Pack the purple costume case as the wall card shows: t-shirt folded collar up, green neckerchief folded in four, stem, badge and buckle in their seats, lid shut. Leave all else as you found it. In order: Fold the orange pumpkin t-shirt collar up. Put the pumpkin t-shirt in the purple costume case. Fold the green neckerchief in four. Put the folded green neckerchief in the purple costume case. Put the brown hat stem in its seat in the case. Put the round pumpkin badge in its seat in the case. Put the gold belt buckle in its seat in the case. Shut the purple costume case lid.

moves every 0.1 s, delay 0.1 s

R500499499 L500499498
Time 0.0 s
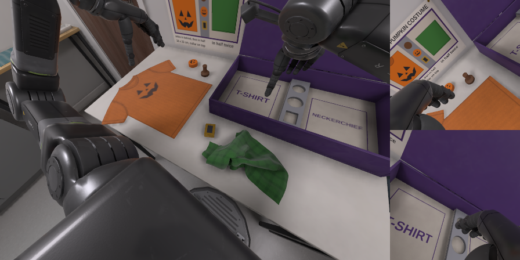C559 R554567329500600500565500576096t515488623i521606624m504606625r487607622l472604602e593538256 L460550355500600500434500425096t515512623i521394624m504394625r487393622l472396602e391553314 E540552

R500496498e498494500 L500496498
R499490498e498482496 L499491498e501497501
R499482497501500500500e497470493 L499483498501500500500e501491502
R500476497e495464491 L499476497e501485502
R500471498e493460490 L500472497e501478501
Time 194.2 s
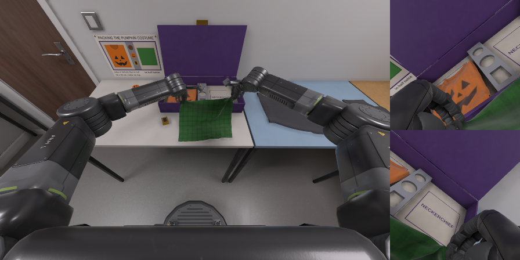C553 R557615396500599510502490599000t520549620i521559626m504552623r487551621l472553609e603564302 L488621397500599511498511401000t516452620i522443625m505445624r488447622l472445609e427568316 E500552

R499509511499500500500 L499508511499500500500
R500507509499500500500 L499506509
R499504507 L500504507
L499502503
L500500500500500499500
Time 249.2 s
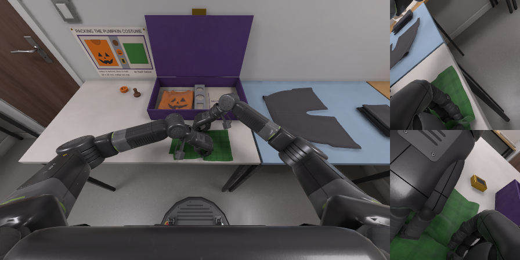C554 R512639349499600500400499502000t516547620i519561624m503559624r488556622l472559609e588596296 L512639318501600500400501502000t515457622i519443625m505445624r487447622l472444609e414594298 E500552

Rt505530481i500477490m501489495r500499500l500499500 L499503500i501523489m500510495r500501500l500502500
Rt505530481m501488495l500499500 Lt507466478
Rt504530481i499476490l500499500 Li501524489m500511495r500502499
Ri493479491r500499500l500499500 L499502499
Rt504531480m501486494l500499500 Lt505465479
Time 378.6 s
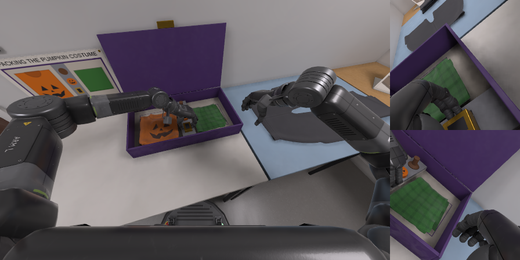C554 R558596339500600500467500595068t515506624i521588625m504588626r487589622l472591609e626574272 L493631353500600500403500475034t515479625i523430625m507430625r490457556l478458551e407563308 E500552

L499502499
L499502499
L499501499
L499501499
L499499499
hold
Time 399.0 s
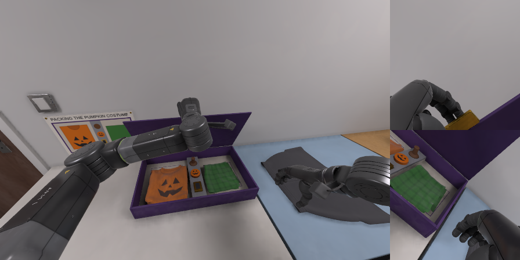C532 R581603317500600500477500597068t515506624i521588625m504588626r487589622l472591609e637570234 L499557372490565575509576435015t515469624i524438625m506438626r490460566l479461559e430567318 E506530

L501508479501504500500e494504498
L502509479501504500500t501498500e495505498
L502509479501505500500e495506498
L502510480501505500500
L501510480501505500500
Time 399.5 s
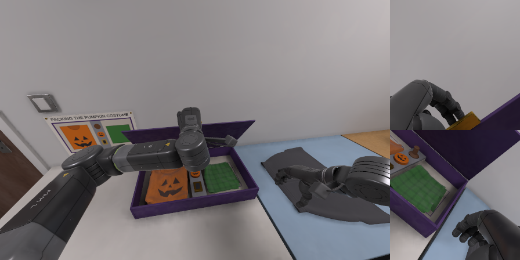C532 R581602316500600500477500597068t515506624i521588625m504588626r487589622l472591609e637570235 L501561362496564577504577436015t515469624i524438625m506438626r490460566l479461559e427570317 E506530

L501511480501504500500t500498500
L501512481501504500500t500497500
L501512481501504500500
L501513482501504500500
L501513482501504500500e496506497
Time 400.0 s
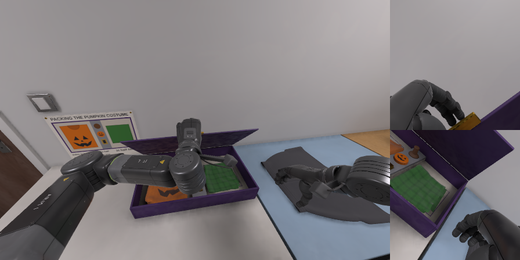C532 R581602316500600500477500597068t515506624i521588625m504588626r487589622l472591609e637570235 L502568353501562578499578438015t515468625i524438625m506438626r490460566l479461559e425574315 E506530

L501513483501505500500
L501513483501505500500
L501515483501504500500
L501515483501504499500
L501516484501505499500t499498499
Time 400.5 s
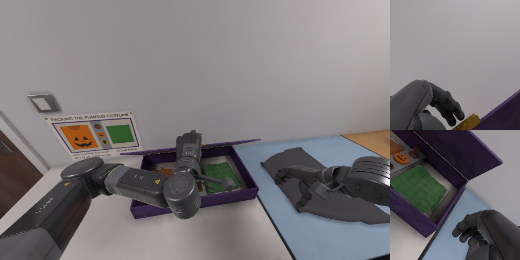C532 R581603317500600500477500597068t515506624i521588625m504588626r487589622l472591609e637570235 L503575344507561579495579439015t515468625i524438625m506438626r490460566l479461559e423579314 E506530

L500515485501505500500
L500516485501504500500t499497499e496507497
L500517486501504500500
L500518487501504500500
L500518488501504500500
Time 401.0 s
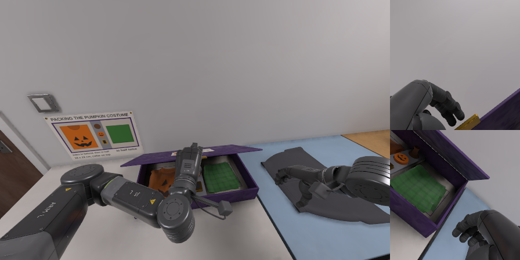C532 R581603317500600500477500597068t515506624i521588625m504588626r487589622l472591609e637570235 L504584338513559579490581442015t515468624i524438625m506438626r490460566l479461559e421584311 E506530

L500518489501504499500
L500517490501504500500
L500516491500504500500t500497499
L499513493500504500500e495504496
L499510495e496502498
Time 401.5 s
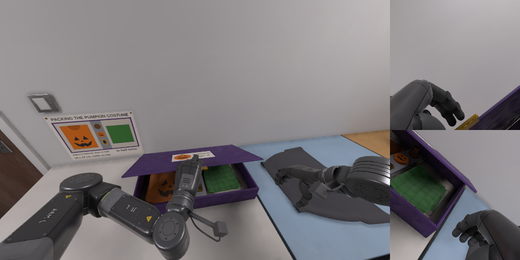C532 R581602317500600500477500597068t515506624i521588625m504588626r487589622l472591609e637570235 L505592333519558579487581443014t515467624i524438625m506438626r490460566l479461559e418589308 E506530

L499505497
Lt500498500
hold
hold
L499501499501501500500
L499504498
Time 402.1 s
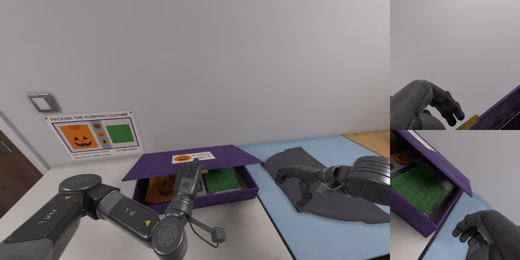C532 R581602317500600500477500597068t515506624i521588625m504588626r487589622l472591609e637570235 L505594332520558579486581443015t515468625i524438625m506438626r490460566l479461559e417589308 E506530

L499509497501502499500
L499511496501503499500
L499513496501503500500t500497499
L499514496501503500500
L500515495501503500500e495503496
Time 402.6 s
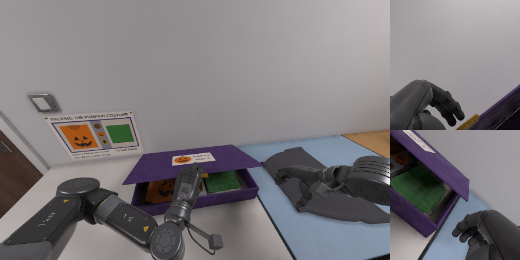C532 R581602317500600500477500597068t515506624i521588625m504588626r487589622l472591609e637570235 L505599330523557579484582445014t515468624i524438625m506438626r490460566l479461559e415592306 E506530

L499515495501504500500e495502496
L499515496e494503496
L499516496500503499500e494505495
L499515496501503499500
L499515496501504500500
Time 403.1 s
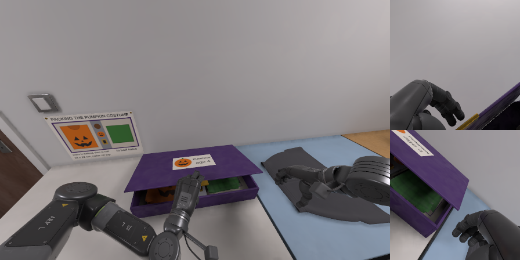C532 R581602317500600500477500597068t515506624i521588625m504588626r487589622l472591609e637570235 L505607328528556578482583447014t515468624i524438625m506438626r490460566l479461559e413594303 E506530

L499515497501504500500
L499515497t499498499
L499515498500503499500
L499515498501503499500
L498515498501504500500e496501497
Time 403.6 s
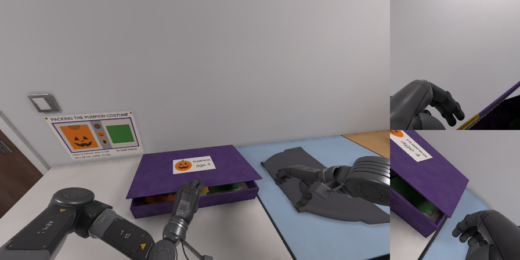C532 R581602317500600500477500597068t515506624i521588625m504588626r487589622l472591609e637570235 L506614327532554577480584450015t515468624i524438625m506438626r490460566l479461559e410596301 E506530

L498515498501503500500t499497500e497500498
L499514499500503500500e497500498
L499514499500503500500e497502497
L499511499e497502498
L498507500500502500500t500497499e498501498
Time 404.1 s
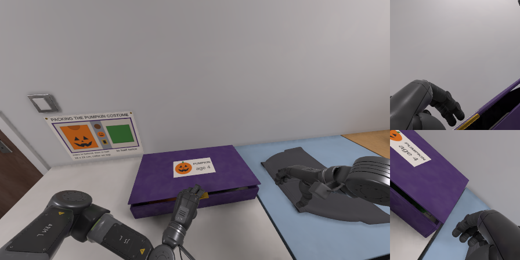C532 R581603317500600500477500597068t515506624i521588625m504588626r487589622l472591609e637570235 L506622326536554576477584452015t514468625i524438625m506438626r490460566l479461559e409597299 E506530

L498503500e499500499
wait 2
L499499500
hold
Lt500498500
L499500500
L499501500t500498500
L499502499
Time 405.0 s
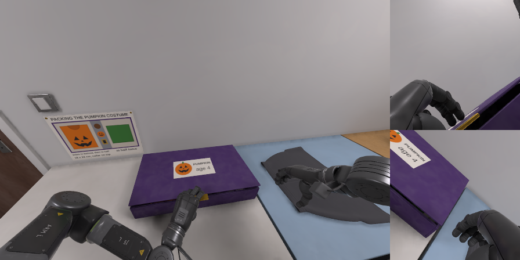C532 R581602317500600500477500597068t515506624i521588625m504588626r487589622l472591609e637570235 L506624326537554576476584452014t515468625i524438625m506438626r490460566l479461559e409597299 E506530

L499503499t500498499
L499503499500501499500
L499503500
L499503500
L499503499500501500500
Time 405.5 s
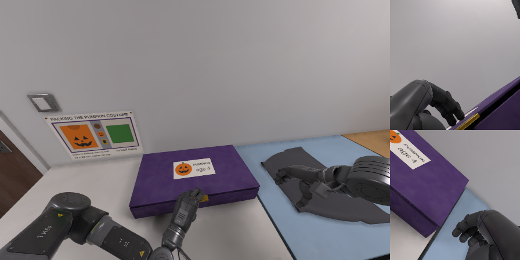C532 R581602317500600500477500597068t515506624i521588625m504588626r487589622l472591609e637570234 L506625325538553576477585452014t515468624i524438625m506438626r490460566l479461559e409598298 E506530

L499504499
L499503500
L499503500501501500500
L499502500t499498500
hold
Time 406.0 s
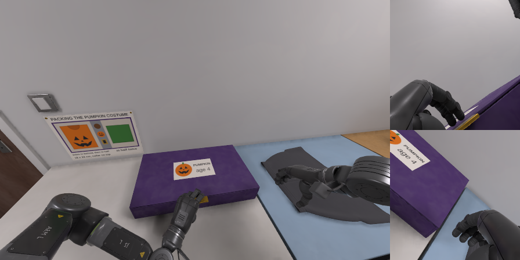C532 R581602317500600500477500597068t515506624i521588625m504588626r487589622l472591609e637570235 L506627325539553575476585453015t515468624i524438625m506438626r490460566l479461559e408598298 E506530

L499501500
L499501500
L499501500t500499500
hold
hold
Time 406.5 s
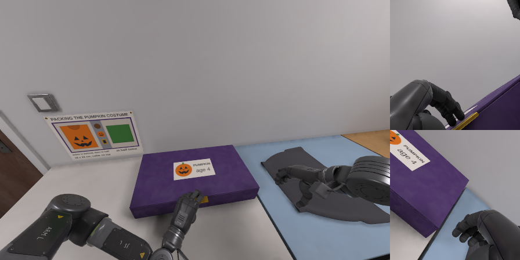C532 R581602317500600500477500597068t515506624i521588625m504588626r487589622l472591609e637570235 L506628325539552575476585454013t515467624i524438625m506438626r490460566l479461559e408599298 E506530

L499500500t500501500
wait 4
L499500501
hold
hold
hold
L498500499t501502500i500498500m500499500
L498500497t501503500m500498500
L497500494t500505500i500496500m500495500
L496499492t500502500i500498500m500498500e499500499
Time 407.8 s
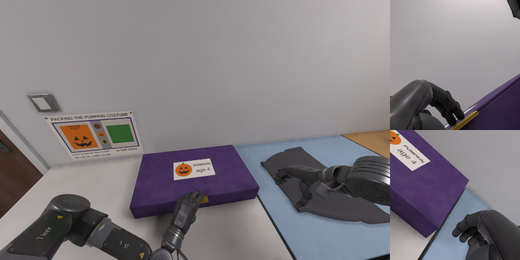C532 R581602317500600500477500597068t515506624i521588625m504588626r487589622l472591609e637570235 L505629325539553575476585453018t515470624i524437625m506437626r490460566l479461559e408599297 E506530

L495499490t500505500i500495500m500495500e499500499
L495498489t500502500i500498500m500498500
L495498489t500506500i500495500m500495500
L495498488t500502500i500498500m500499500
L495498488t500506500i500495500m500495500
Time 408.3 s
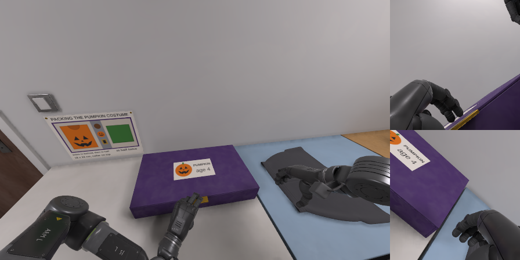C532 R581602317500600500477500597068t515506624i521588625m504588626r487589622l472591609e637570235 L503628320539553575476585453030t515476624i524431625m506430626r490460566l479461559e407600296 E506530

L495498489t500502500i500498500m500498500
L496498491t500506500i500495500m500494500
L497497493499500500500t500502500i500498500m500498500
L498495495498500501500t500507500i500494500m500494500
L499493497496500502500t500502500i500498500m500499500
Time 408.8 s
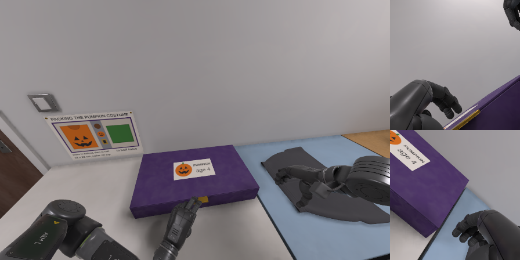C532 R581602317500600500477500597068t515506624i521588625m504588626r487589622l472591609e637570235 L502627315539553575475585453041t515481624i524425625m506425626r490460566l479461559e405601295 E506530

L500491499495500502500t500506500i500494500m500494500
L500490500494500502500t500501500i500498500m500498500e501492506
L500491500495500502500t500506500i500494500m500493500
L500492500496500502500t500510500i500490500m500490500
hold
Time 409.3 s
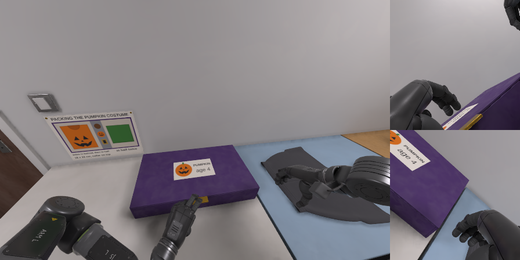C532 R581602317500600500477500597068t515506624i521588625m504588626r487589622l472591609e637570235 L502624315537561570472580446055t514488625i524418626m506417626r490460566l479461559e405598297 E506530

L499497500
hold
L499499500
hold
B497499500
B486496500
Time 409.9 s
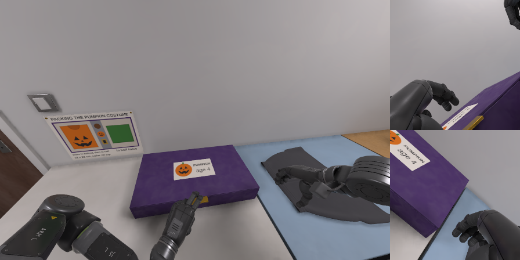C532 R581602317500600500477500597068t515506624i521588625m504588626r487589622l472591609e637570234 L502623314537562570472579445070t514495624i524411625m506410626r490460566l479461559e405597296 E506530

B472492500
B459489501
B450487501
B445485500
B446485500
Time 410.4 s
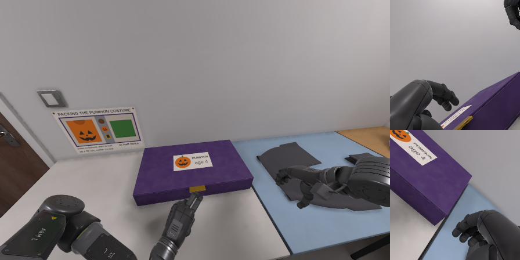C532 R581602316500600500477500597068t515506624i521588625m504588626r487589622l472591609e638570231 L502623314537562570472579445070t514495624i524411625m506410626r490460566l479461559e406597293 E506530

B451486501
B460489501
B473492500
B487496500
hold
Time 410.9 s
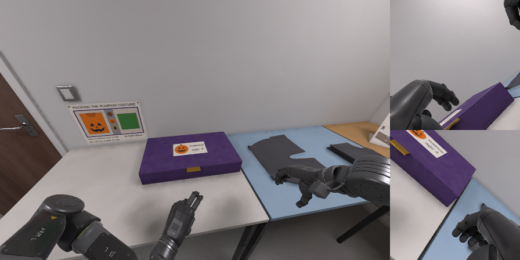C532 R581602318500600500477500597068t515506624i521588625m504588626r487589622l472591609e637571237 L502623316536561570472579445070t514495624i524411625m506410626r490460566l479461559e405597298 E506530

hold
hold
hold
hold
hold
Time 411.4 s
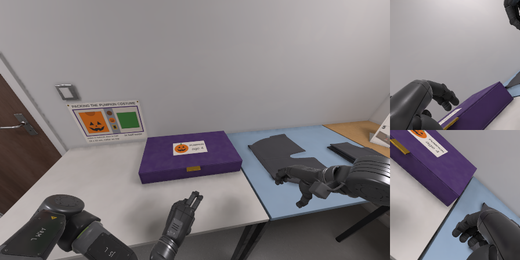C532 R581602316500600500477500597068t515506624i521588625m504588626r487589622l472591609e637570234 L502623314537562570472579445070t514495624i524411625m506410626r490460566l479461559e405597296 E506530

hold
hold
hold
hold
hold
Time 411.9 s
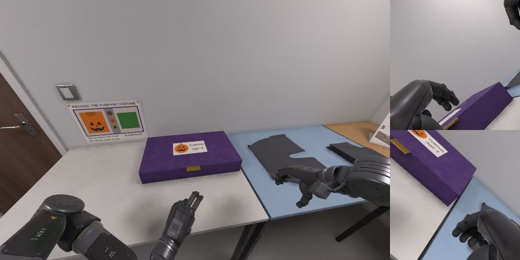C532 R581602316500600500477500597068t515506624i521588625m504588626r487589622l472591609e637570235 L502623314537562570472579445070t514495624i524411625m506410626r490460566l479461559e405597297 E506530

hold
hold
hold
hold
hold
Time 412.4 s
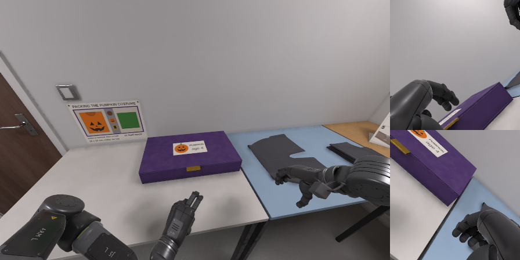C532 R581602317500600500477500597068t515506624i521588625m504588626r487589622l472591609e637570235 L502623314537562570472579445070t514495624i524411625m506410626r490460566l479461559e405597297 E506530

hold
hold
hold
hold
hold
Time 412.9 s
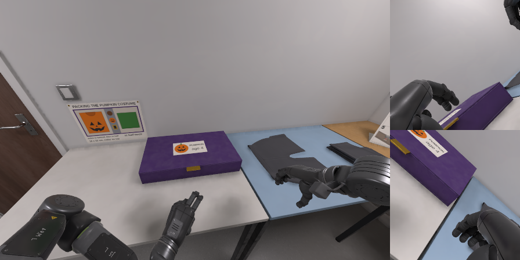C532 R581602317500600500477500597068t515506624i521588625m504588626r487589622l472591609e637570235 L502623314537562570472579445070t514495624i524411625m506410626r490460566l479461559e405597297 E506530

done
